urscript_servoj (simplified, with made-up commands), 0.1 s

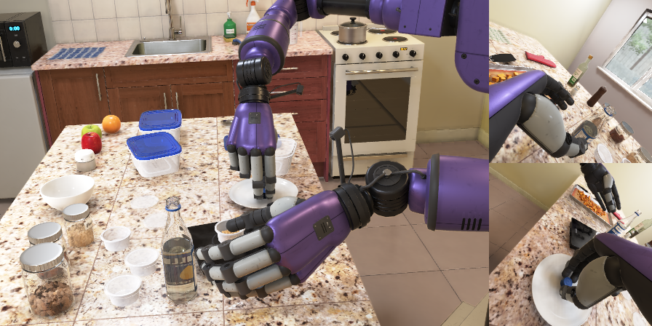R joints 11 92 -27 118 96 -37 -21, 578 -561 32, 0 0 -100, 75 66 0, 20, tips 26 59 216, 41 105 218, 11 105 218, -17 75 98, -39 74 89. L joints 70 0 -81 65 5 -36 144, 990 -289 163, 33 -87 -38, -93 -36 1, 100, tips 26 -18 217, 37 -145 220, 7 -145 219, -22 -146 213, -48 -149 191. Torso joints 542. Camera 1606 408 740, -64 -65 -41, -70 71 -4
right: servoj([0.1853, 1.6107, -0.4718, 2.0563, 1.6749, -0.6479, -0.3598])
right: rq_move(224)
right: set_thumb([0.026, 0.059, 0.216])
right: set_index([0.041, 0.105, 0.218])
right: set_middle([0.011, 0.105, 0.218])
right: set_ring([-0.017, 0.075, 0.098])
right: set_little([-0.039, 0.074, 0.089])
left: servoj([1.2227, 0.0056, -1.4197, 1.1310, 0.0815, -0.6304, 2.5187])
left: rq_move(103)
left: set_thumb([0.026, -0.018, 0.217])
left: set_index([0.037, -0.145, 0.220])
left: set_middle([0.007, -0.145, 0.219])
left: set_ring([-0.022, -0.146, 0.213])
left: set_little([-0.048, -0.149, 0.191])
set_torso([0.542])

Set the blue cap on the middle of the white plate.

right: servoj([0.1852, 1.6112, -0.4725, 2.0553, 1.6760, -0.6472, -0.3604])
right: rq_move(245)
right: set_thumb([0.026, 0.063, 0.215])
right: set_index([0.041, 0.103, 0.218])
right: set_middle([0.011, 0.103, 0.217])
right: set_ring([-0.017, 0.076, 0.097])
right: set_little([-0.038, 0.074, 0.089])
left: set_middle([0.007, -0.145, 0.220])
left: set_ring([-0.022, -0.146, 0.212])
